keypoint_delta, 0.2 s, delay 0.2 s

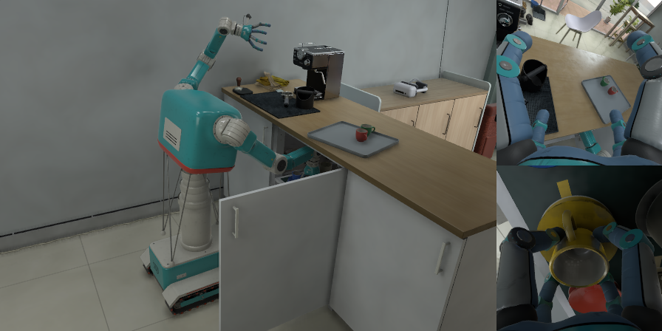R 365 1098 2058, 0 100 0, 86 0 -51, 44, tips 0 -28 122, 28 0 123, 0 30 123, -30 0 123. L 96 371 2309, 97 24 3, 24 -95 -21, 120, tips 0 67 123, 66 0 123, 0 -66 123, -67 0 123. Base. Camera 1618, 1 43 90, 100 -3 0

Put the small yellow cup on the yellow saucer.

R500500500496500503504500498t500498500i502500500m500502500r498500500 L500500500501496499499504501t500500500i500500500m500500500r500500500 B500500500
